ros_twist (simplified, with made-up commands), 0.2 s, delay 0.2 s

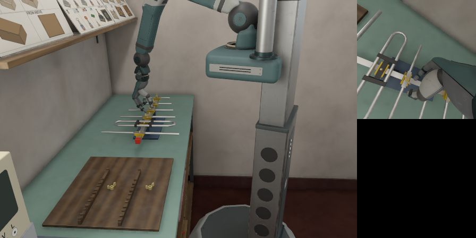R 501 26 122, -55 -4 -83, 83 6 -55, 17, tips 15 24 124, 15 68 126, 6 44 74. Base. Camera -258 1147 623, 43 -82 -39, -89 -46 -3

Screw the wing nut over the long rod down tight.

twist: {linear: {x: 0.002, y: 0.000, z: -0.001}, angular: {x: -0.01, y: 0.00, z: -0.02}}
gripper: {position: 0.017}
thumb: {thumb_x: 0.000, thumb_y: 0.000, thumb_z: 0.000}
index: {index_x: 0.000, index_y: 0.000, index_z: 0.000}
middle: {middle_x: 0.000, middle_y: 0.000, middle_z: 0.000}
cmd_vel: {linear: {x: 0.000, y: 0.000}, angular: {z: 0.00}}
